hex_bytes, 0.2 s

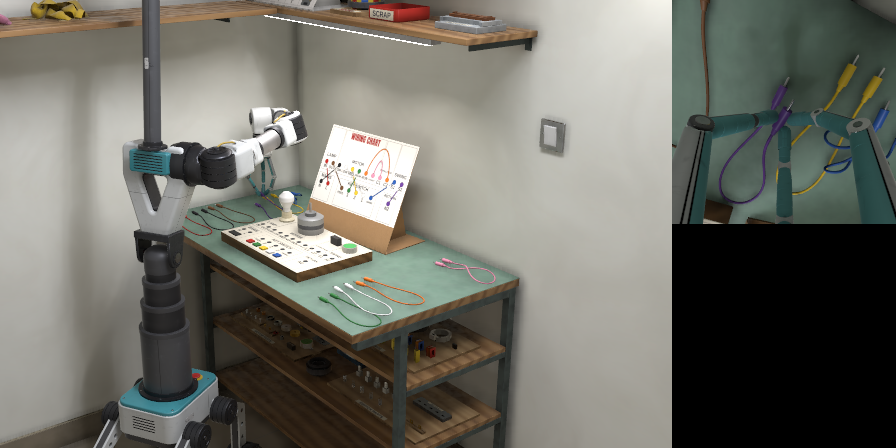R -282 1058 3281, 0 100 1, 87 -1 50, 9, tips 0 -13 199, 7 6 198, -8 6 198. Base. Camera 1935, 0 34 94, 100 0 0

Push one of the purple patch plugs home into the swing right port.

6DC62C6AA7FF7EA9EEFFE800800800800800800800800800800800800
